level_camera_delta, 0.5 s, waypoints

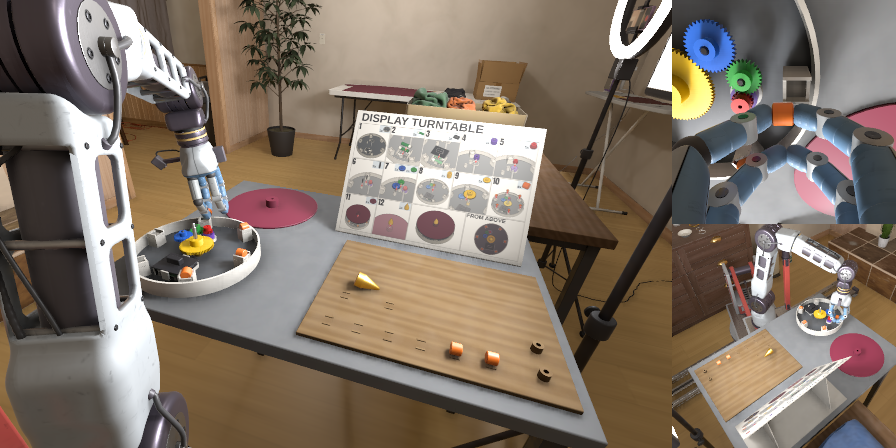R -256 339 676, 16 99 2, -21 1 98, 12, tips 19 -14 146, 18 14 146, -18 8 146, -18 -4 146. Base. Camera 1168, 2 48 88, 100 -5 0

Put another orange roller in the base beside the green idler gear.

R488502508501503500488t500505498i500493497m500492497r500508496 B500500500
